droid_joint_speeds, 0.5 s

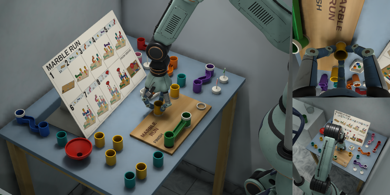R joints -17 38 110 -3 25 35, 419 146 53, -1 2 -100, 97 -26 -2, 27, tips 0 -22 144, 18 10 144, -18 11 144. Torso joints 272. Base. Camera -347 1207 1202, 47 -60 -65, -80 -61 -1

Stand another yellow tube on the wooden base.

[0.00, -0.01, 0.00, 0.00, 0.01, 0.00, 0.74, 0.000, -0.060, 0.029, 0.071, 0.041, 0.046, -0.069, 0.039, 0.045, 0.000, 0.000, 0.000, 0.000]
